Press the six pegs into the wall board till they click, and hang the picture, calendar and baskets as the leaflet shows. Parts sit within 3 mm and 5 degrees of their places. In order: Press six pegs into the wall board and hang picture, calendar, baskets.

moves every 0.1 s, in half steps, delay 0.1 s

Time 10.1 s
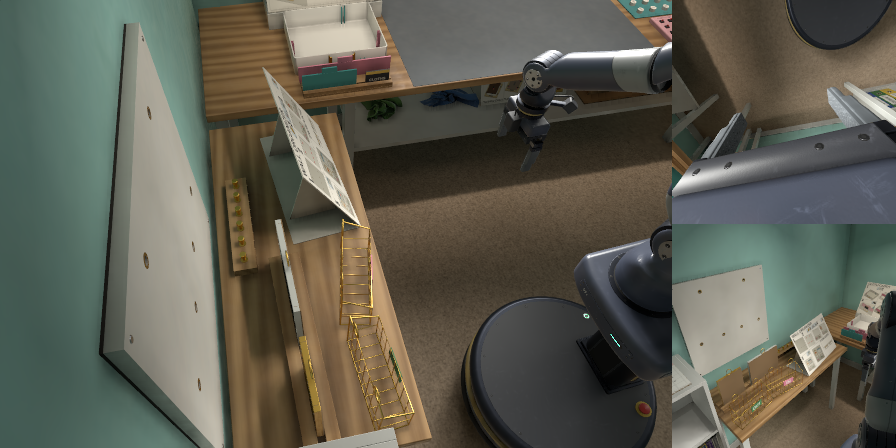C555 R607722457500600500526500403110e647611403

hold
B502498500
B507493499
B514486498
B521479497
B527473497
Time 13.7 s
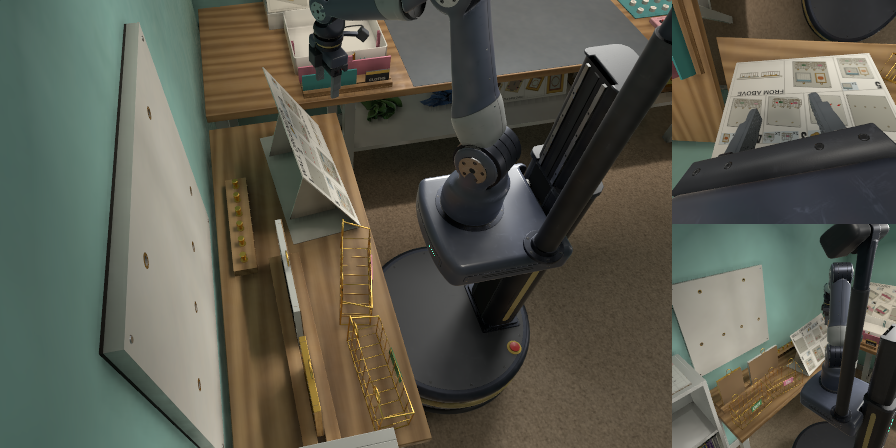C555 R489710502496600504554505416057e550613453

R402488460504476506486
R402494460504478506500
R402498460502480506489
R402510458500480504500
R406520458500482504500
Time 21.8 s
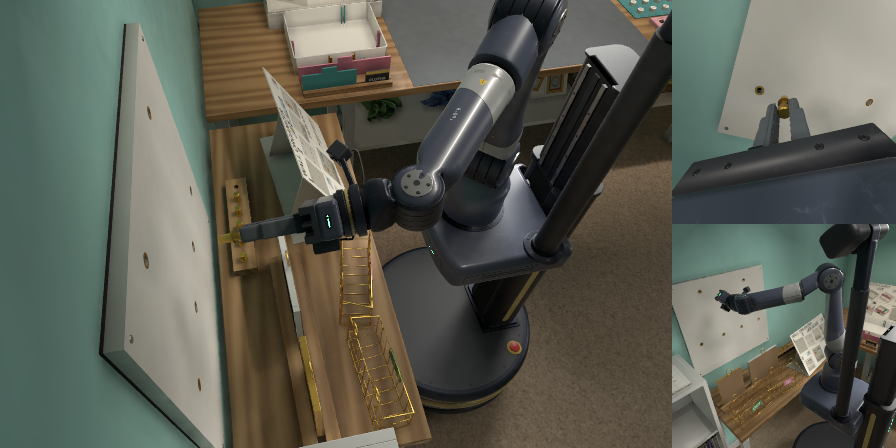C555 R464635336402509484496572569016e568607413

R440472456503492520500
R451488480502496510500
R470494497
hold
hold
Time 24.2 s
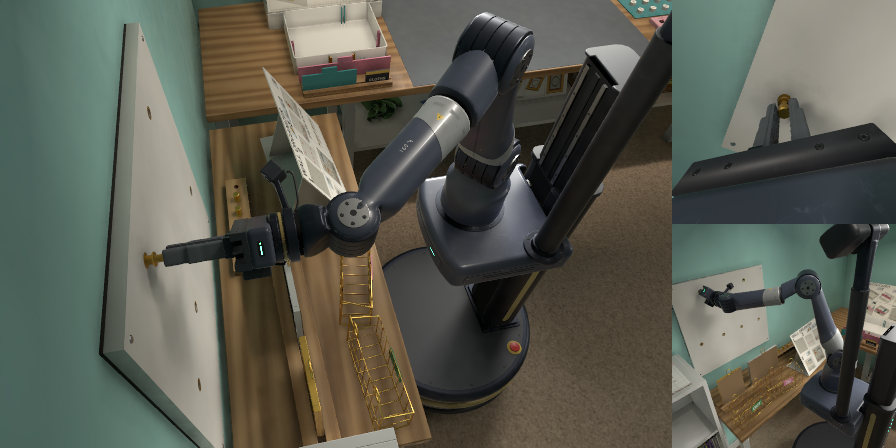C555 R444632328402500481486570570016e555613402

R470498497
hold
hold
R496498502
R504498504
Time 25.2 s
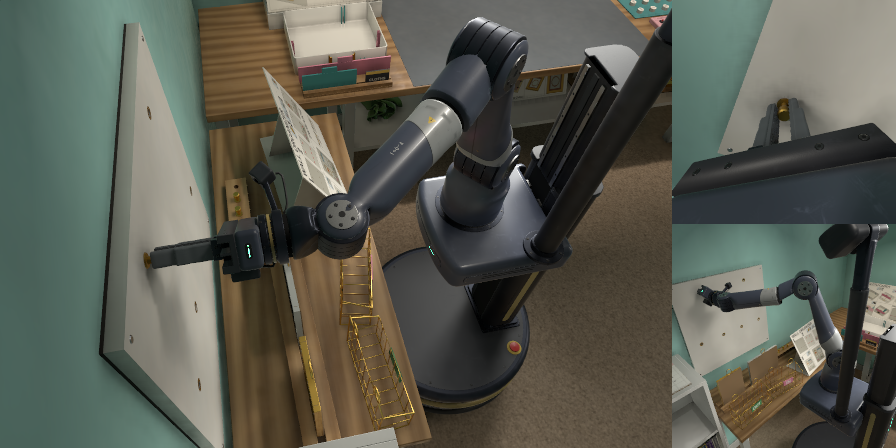C555 R442632327402500480486570570018e554614401

R526500509
R551502516500502498500
R575506533500504494500
R584516547504504488500
R575532567509506480500
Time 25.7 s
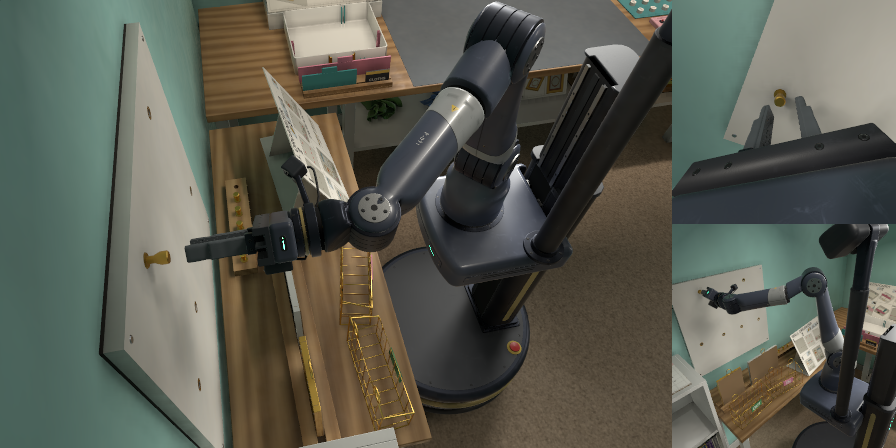C555 R456634333402505482490570571032e564609409

R559546582511510472500
R538554592513514469500
R524558599513516467500
R512560603511518468500
R504558604511518470500
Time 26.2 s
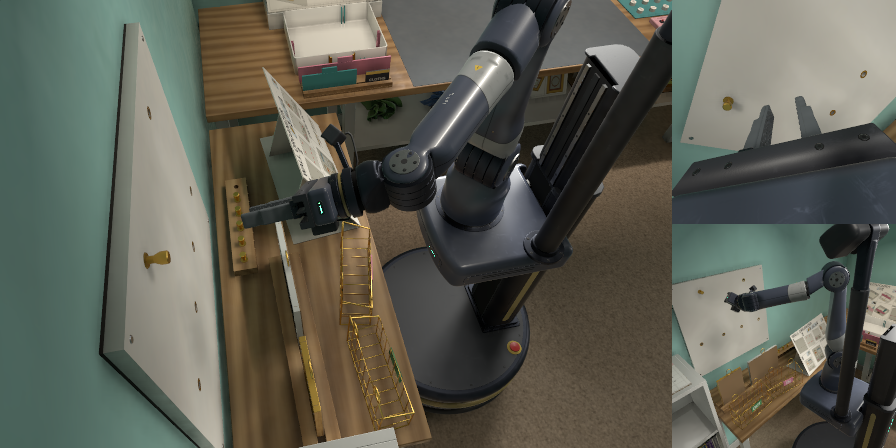C555 R467648358405532496518561578032e574605423

R498558602509520470500
R494558604507522472500
R492558604507522472500
R490556600505522472500
R490558598503522474500
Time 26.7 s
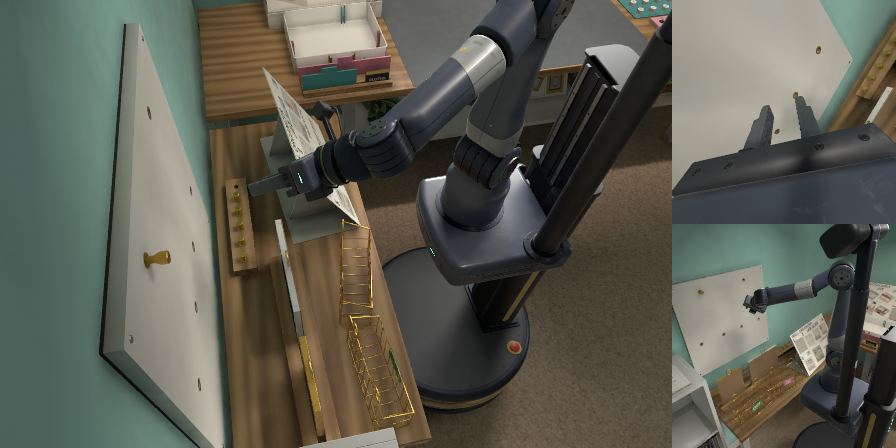C555 R465664385418555516547547575032e575605427

R488558598503524474500
R486556598501524472500
R484558593499524472500
R480560593497524472500
R474560589495524474500
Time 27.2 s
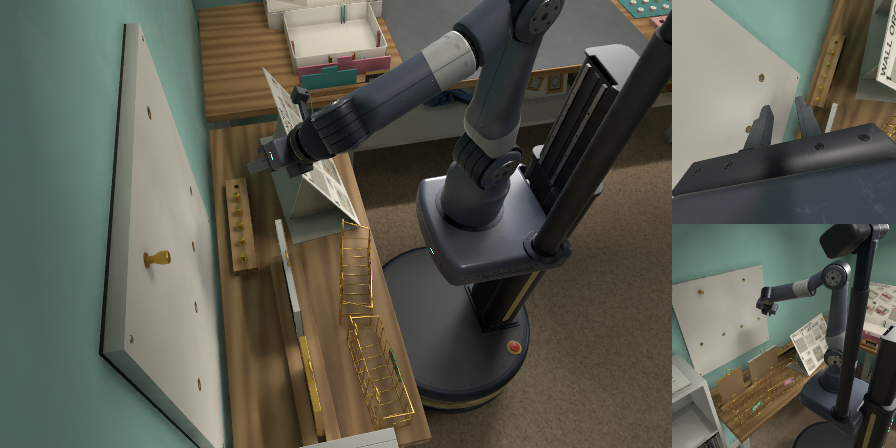C555 R461680411441574532572532562032e568606425

R469562585493522474500
R467564579489522474500
R463568575487520475500
R461572568487518477500
R459574564487516479500
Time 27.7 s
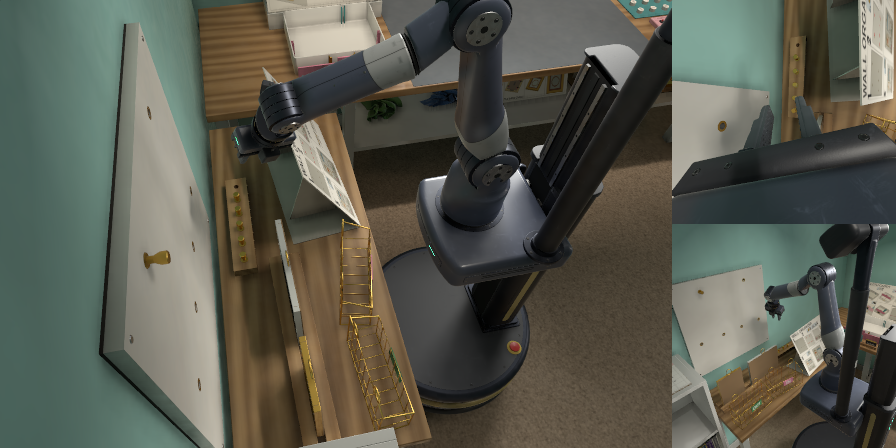C555 R452699432467589532588517543032e547611425

R458576560487514481500
R458578556487512485500
R458580554486510487500
R460582552488510488500
R464582551490510490500
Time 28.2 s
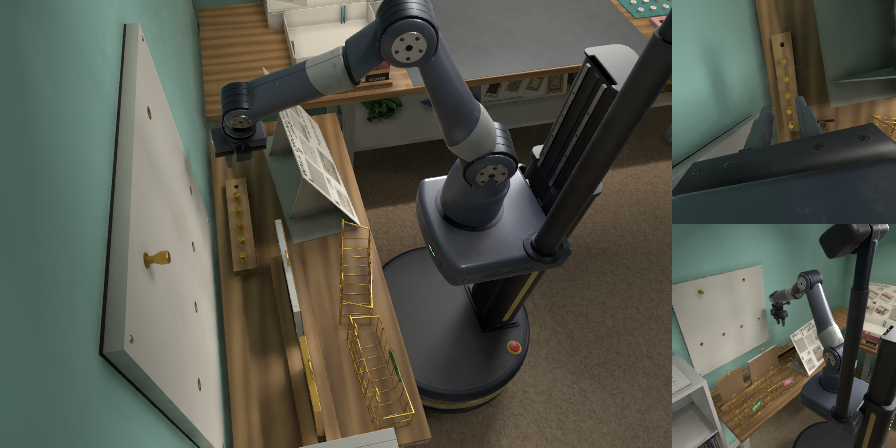C555 R440721448484596523595508531032e524624432

R466586549490510492500
R468588549492508492500
R474588549494508494500
R478592549496508494500
R482592543498508494500
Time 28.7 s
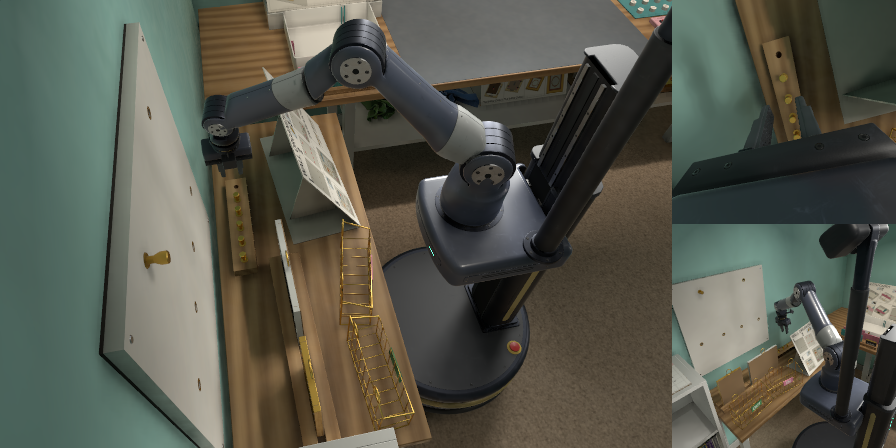C555 R432746461494598518597502522032e507642440

R489590536498506496500
R495574522
R498554510
R500526502
hold
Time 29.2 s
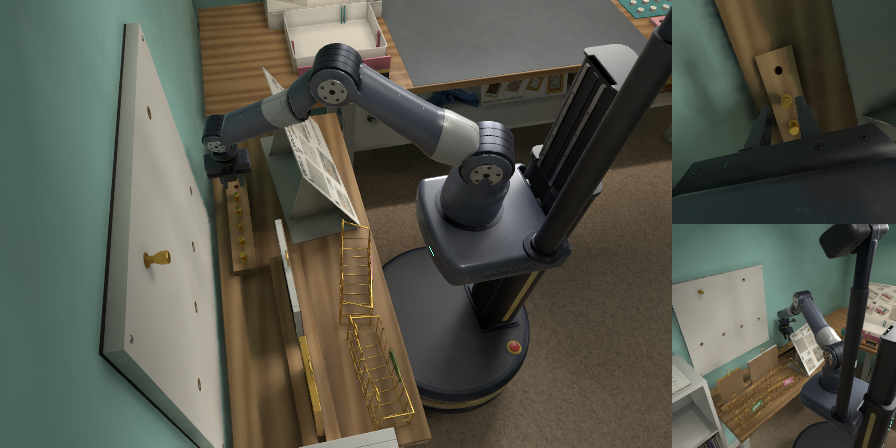C555 R430764467497599517598500520032e499655444

hold
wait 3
R502498498
R502498496
hold
hold
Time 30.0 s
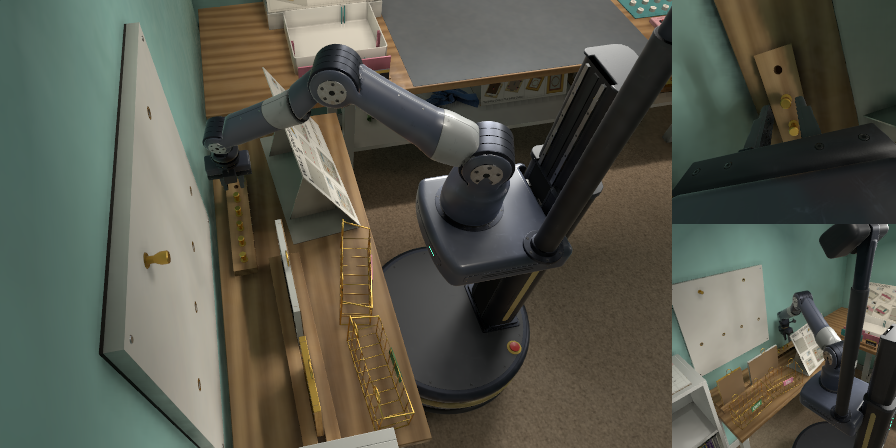C555 R430763466496598517598500520032e499655444

hold
R502516500
R502534500500502500500
R502544502
R502544502
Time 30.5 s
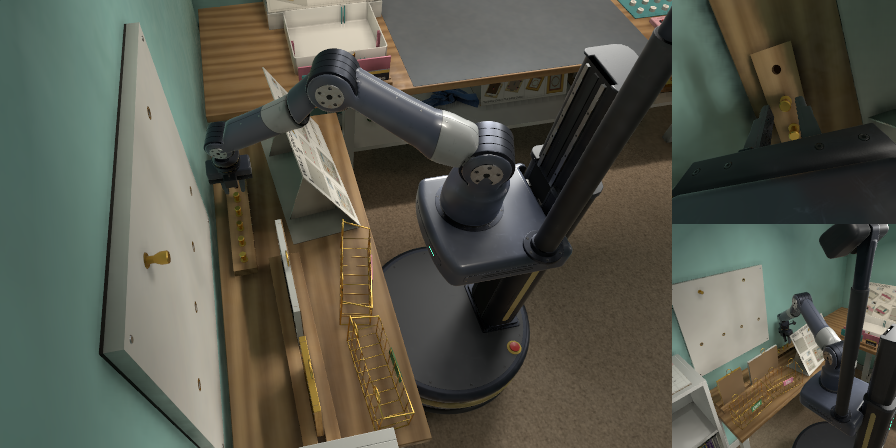C555 R430770466497598517598500519032e497659444

R502536500
R500524500
R500510500
hold
hold
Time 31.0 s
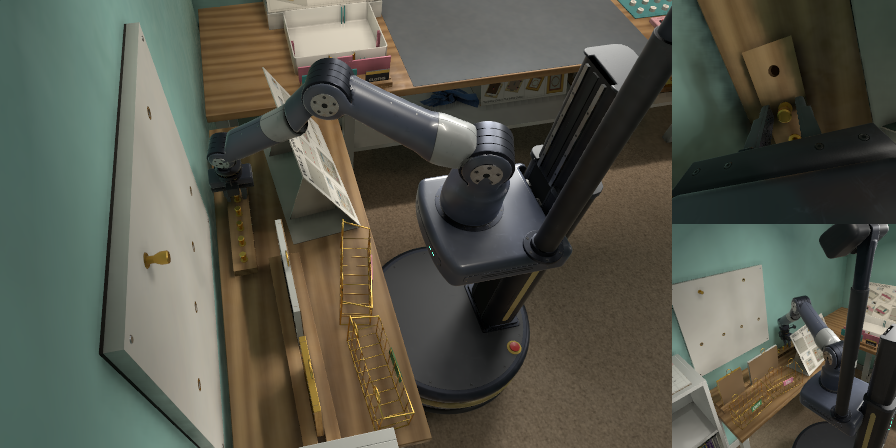C555 R430776466497598517598500519032e496663444

R502498500500500500468
R502498500
hold
hold
hold
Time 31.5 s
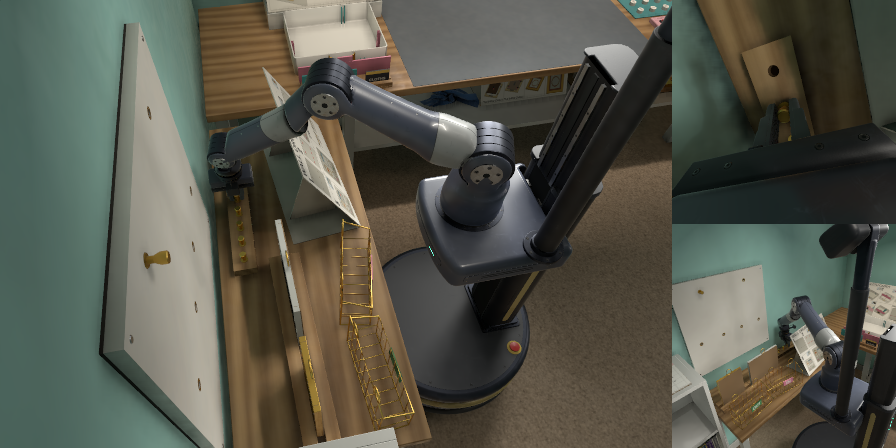C555 R430776466497598517598500519016e496663444

hold
R502494500
R502480500
R502458500
R504432496498500504500
R506410492494500508500
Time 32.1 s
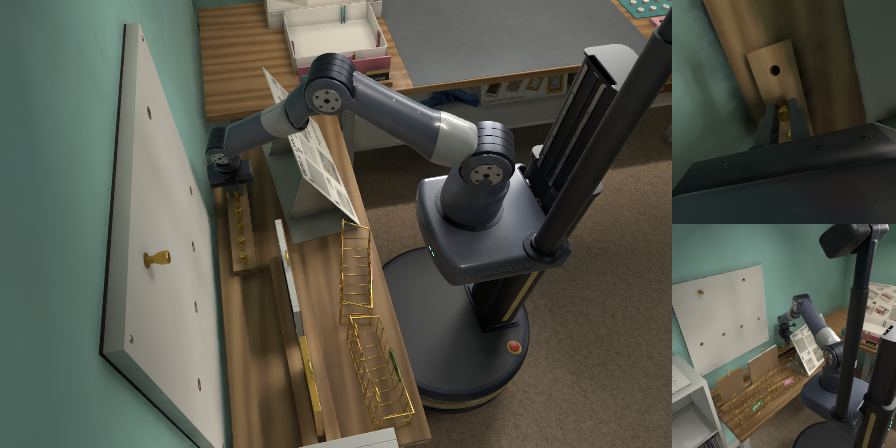C555 R430767466495599517598501519016e499656444

R511402482487500516500
R515400473483502523500
R519398465483504527500
R522402459483502529500
R524404455485502529500
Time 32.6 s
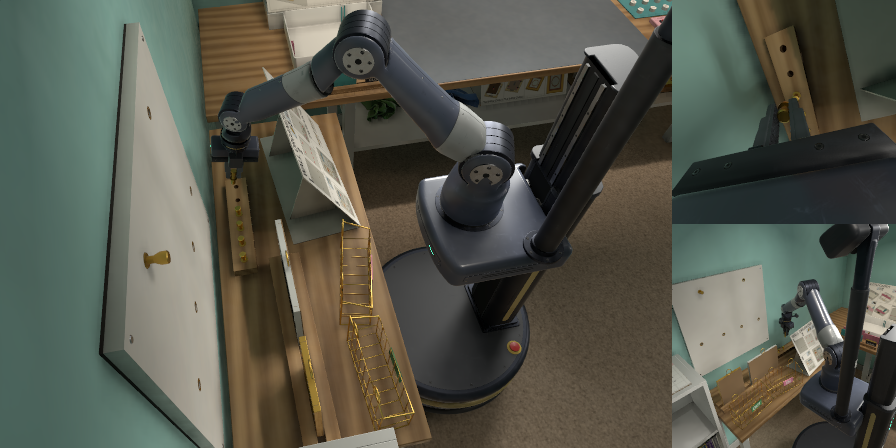C555 R434740458474597504596525516016e516632443

R528406453485504531500
R530406451487504531500
R532408451489504532500
R536408451491504532500
R538412451491504532500
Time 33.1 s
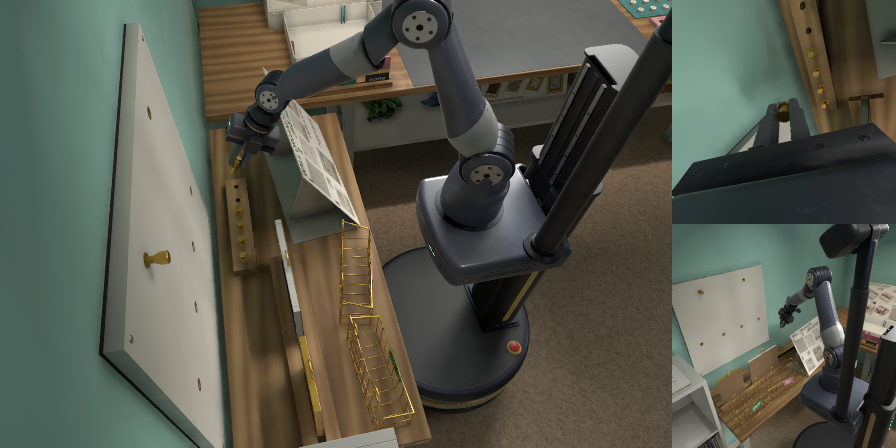C555 R442715445446584495584554508016e540614437

R540412452493504532500
R540412454493504532500
R538408451493504534500
R536406451495504536500
R530406451495502536500
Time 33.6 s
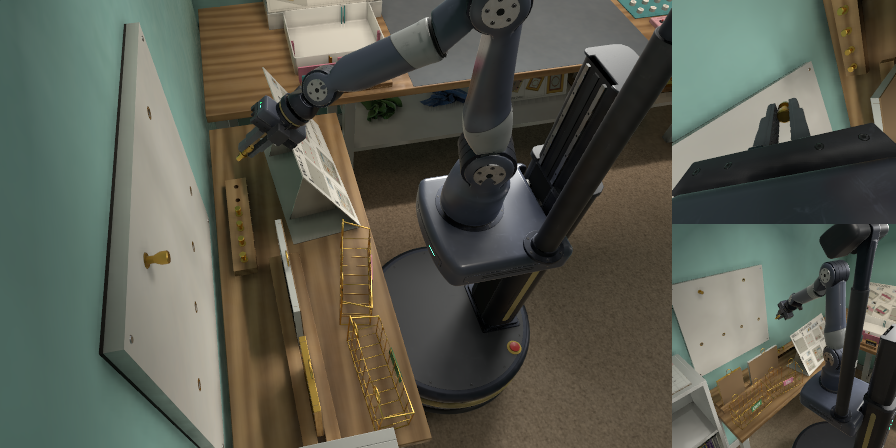C555 R452690431422563494563578501016e568606431

R524404449493500534500
R520402447493500534500
R516402445493500534500
R512400442491500532500
R508402440489500530500
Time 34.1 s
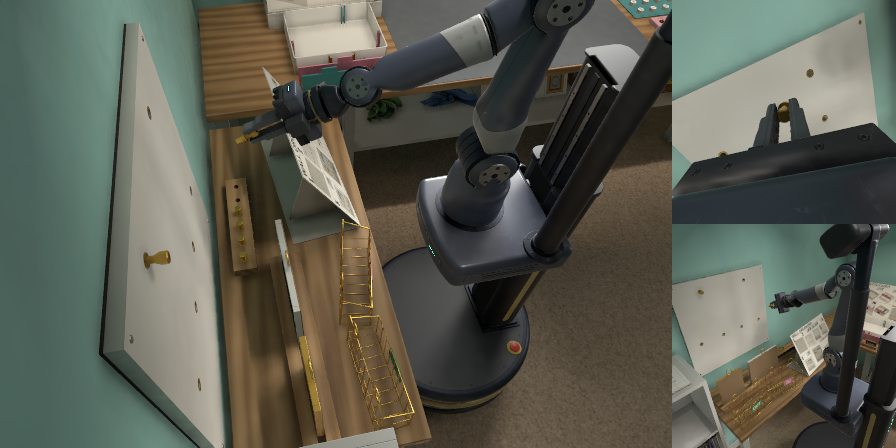C555 R457664417407535491536593495016e587605432

R500402438487502529500
R492404438487502527500
R480408439485504523500
R466412443483506519500
R448428450485510515500
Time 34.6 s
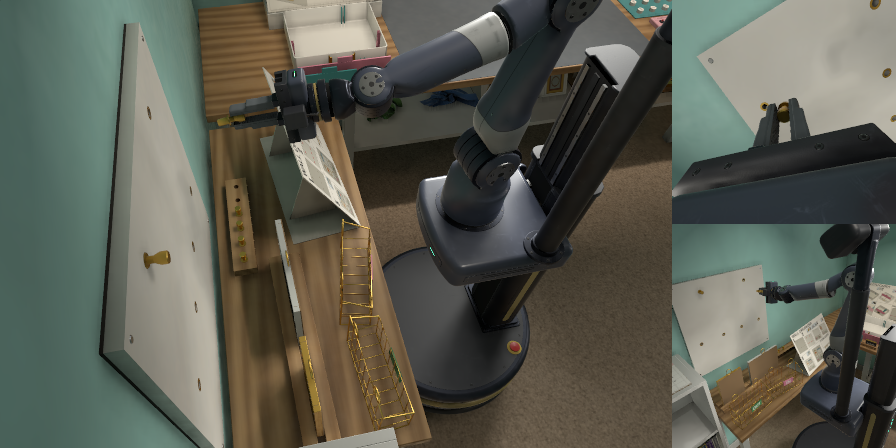C555 R453640401401511492513597481016e586605433

R436442459487510514500
R439466474492506508500
R453486484496502504500
R474494495
R492498502
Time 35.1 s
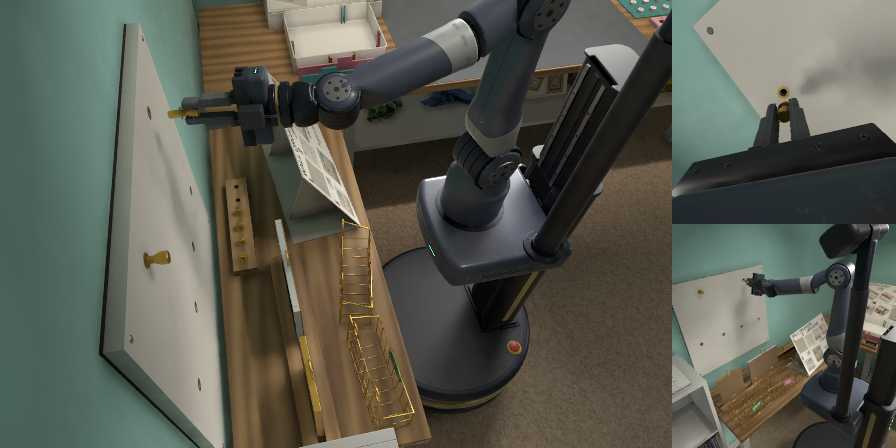C555 R439631394400505497505597474016e573605428

hold
hold
hold
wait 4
R486502511
R471504517
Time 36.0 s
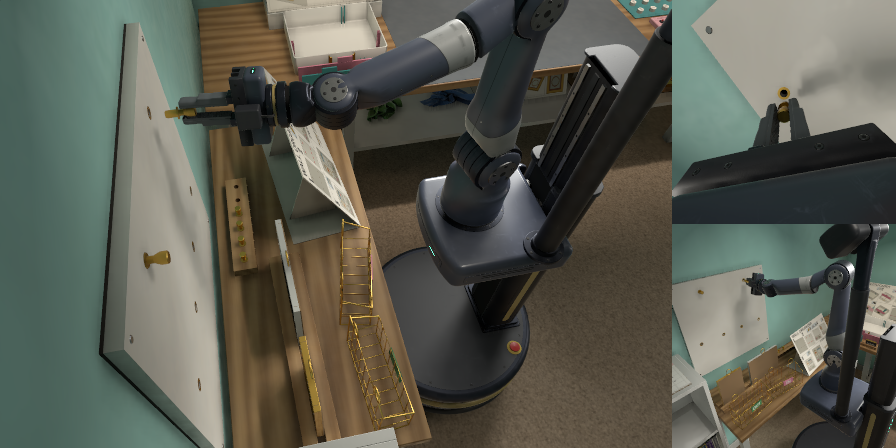C555 R438631395400505497505597474016e572605427

R471504513
R480500503
R486498499
R486500497
R484498497
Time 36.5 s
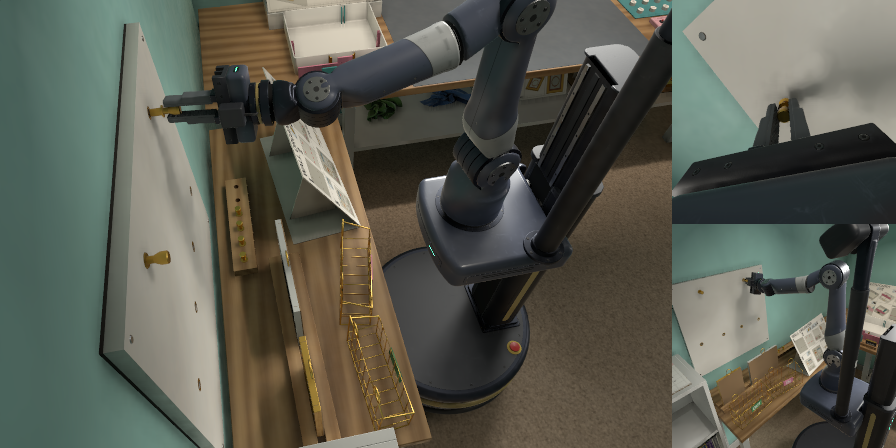C555 R432632395400505497505597474016e567606426

R480498497
R478500497
R476500497
R474500497
R468500495
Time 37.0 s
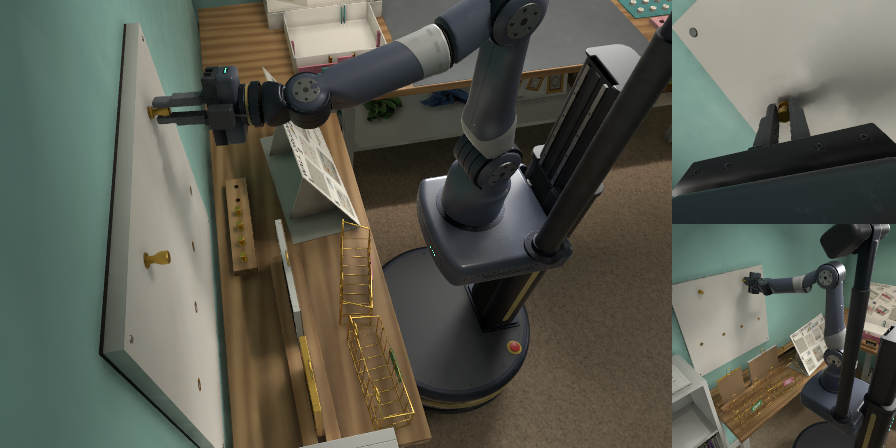C555 R428632395400505497505597474017e563607424

R476500497
R482500499
R490500500
R498500502
R500500502
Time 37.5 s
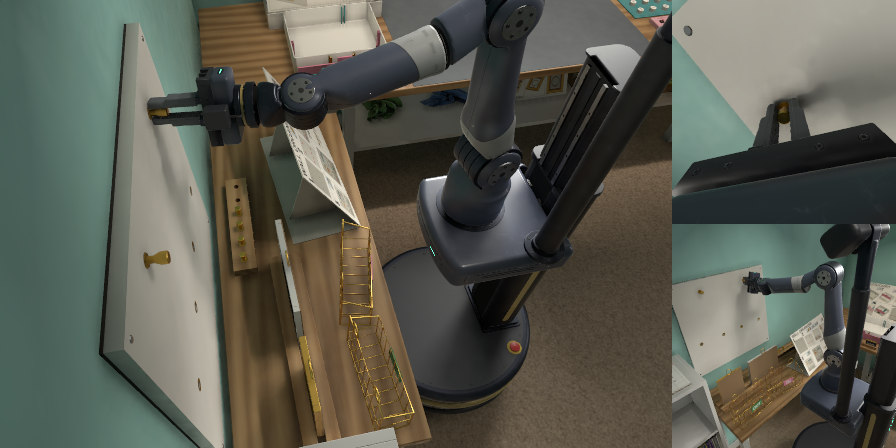C555 R427632394400505497505597474016e562607424

hold
hold
R498500502500500500516
R500500502
hold
hold
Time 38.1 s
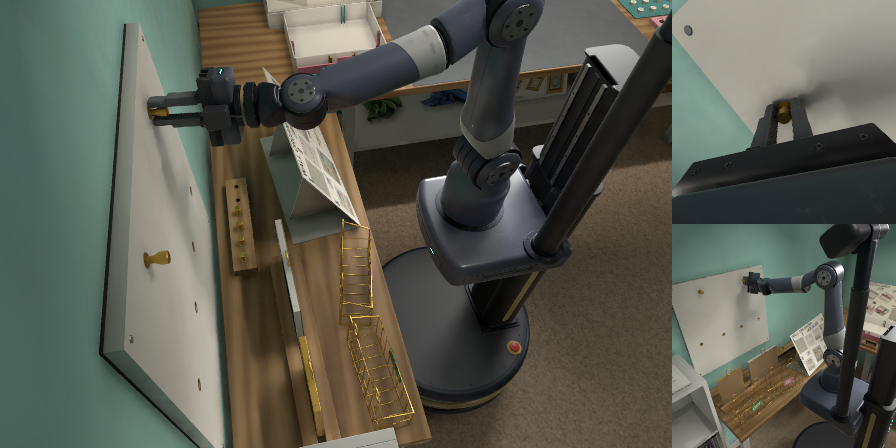C555 R427632394400504497505597475029e562607424

hold
R502498502
R514498505
R538500510
R565504517502498498500
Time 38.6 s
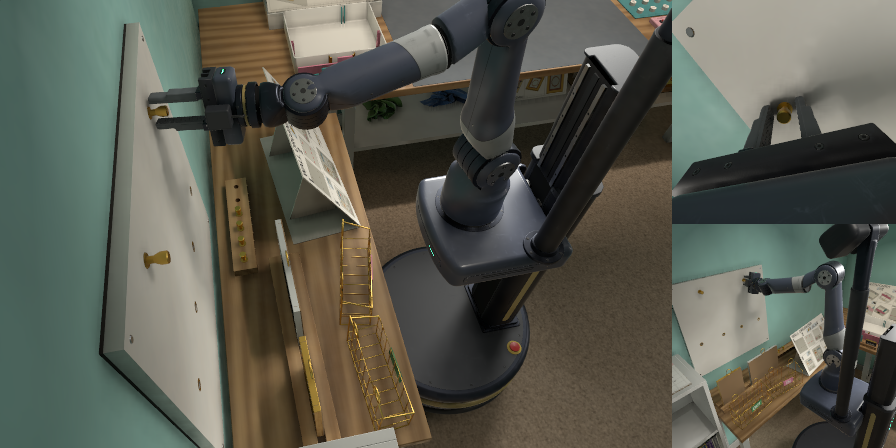C555 R431632395400504497505597474032e566606425

R585514521504494496500
R587532528504486490500
R573556535509480480500
R552578542511482474500
R534592549509488470500
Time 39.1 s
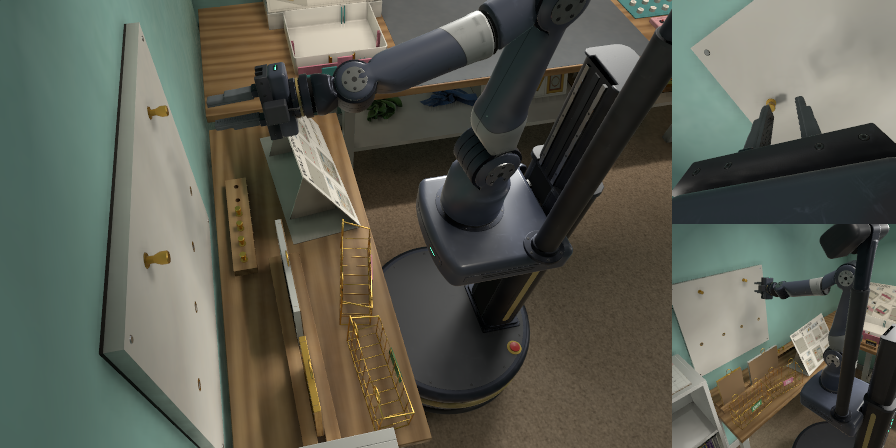C555 R451644403403518485520596482032e585605432

R518598555507492466500
R508600558507496464500
R500604558508498462500
R496602556506500462500
R492600554503502464500
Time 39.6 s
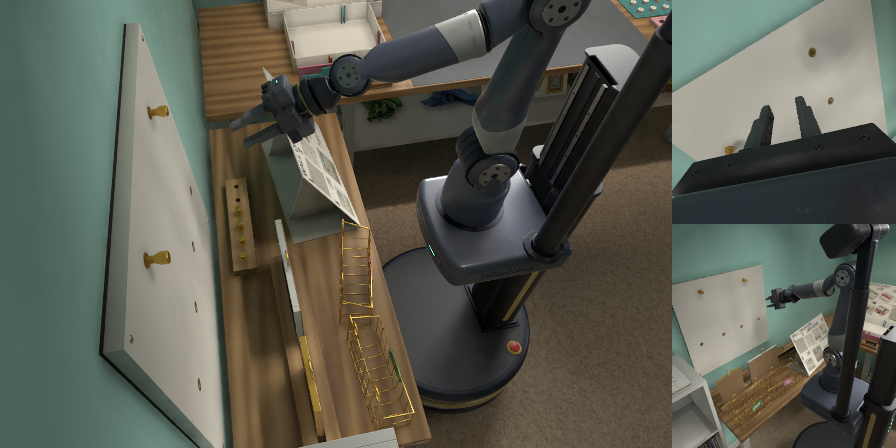C555 R453671417415549483551585489032e580605431

R488596554503502464500
R482596551503502464500
R478594549501502464500
R472594547501502464500
R468590545501502466500
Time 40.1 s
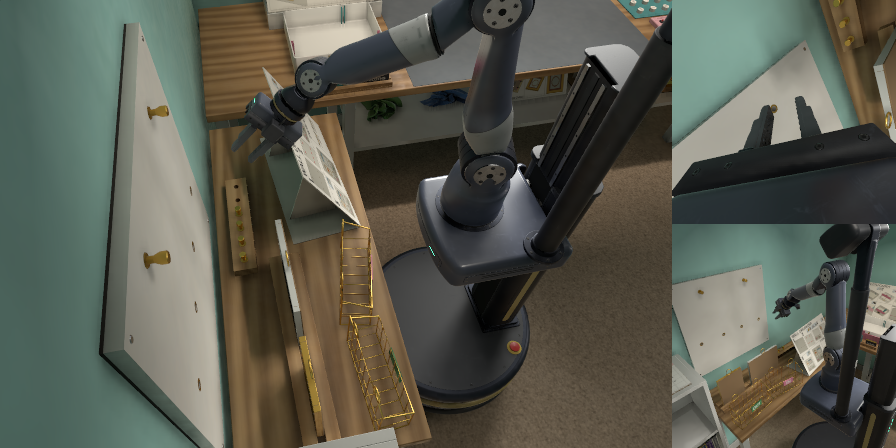C555 R448697431436575485577563489032e557608433

R466590545503500466500
R466592545503500466500
R468592543503500468500
R472590541505500468500
R474592539507500468500
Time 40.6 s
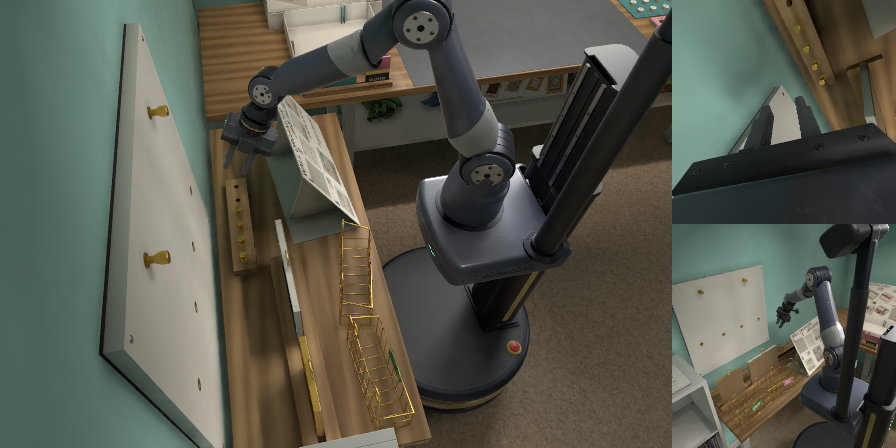C555 R439722443463592487593536491032e530620438

R474596537509500468500
R479596535509500468500
R483596531511500468500
R487598525511500470500
R489596520511500476500
